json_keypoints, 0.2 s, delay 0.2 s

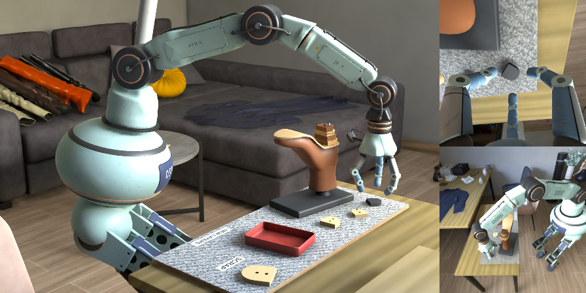R 616 -108 60, -1 0 -100, 95 30 -1, 59, tips 0 -38 146, 31 18 147, -32 19 147. Base. Camera 446 -1724 636, -14 95 -28, 99 14 -1
{"arm": {"points": [617.1, -107.6, 180.1, 578.9, -119.9, 60.4, 653.9, -96.3, 59.8], "thumb": [0.0, -38.3, 146.4], "index": [31.4, 17.9, 146.7], "middle": [-32.4, 18.6, 146.6]}, "base": [0.0, 0.0, 0.000]}

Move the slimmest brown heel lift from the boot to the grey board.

{"arm": {"points": [602.1, -105.4, 270.2, 563.5, -125.0, 150.3, 640.2, -87.0, 150.0], "thumb": [0.0, -40.5, 146.3], "index": [35.8, 20.2, 146.3], "middle": [-36.2, 20.5, 146.0]}}
